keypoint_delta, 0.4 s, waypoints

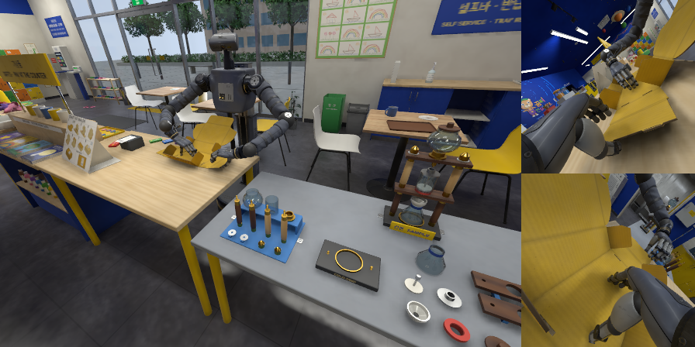R -488 598 1274, 3 100 -1, 97 -3 -26, 96, tips 15 -10 123, 21 100 126, 4 103 125, -13 103 121, -28 101 104. L -258 571 1096, -54 83 16, 79 56 -24, 50, tips 15 -14 125, 21 -78 126, 4 -79 125, -12 -79 122, -28 -81 109. Base. Camera 1394, -2 51 86, 100 4 0

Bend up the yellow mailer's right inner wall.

R496509502518502496493498502t500505501i500502500m499499501r500500500l500501500 L491496513502495517524508532t500499499i500510500m500509500r500509500l500511500
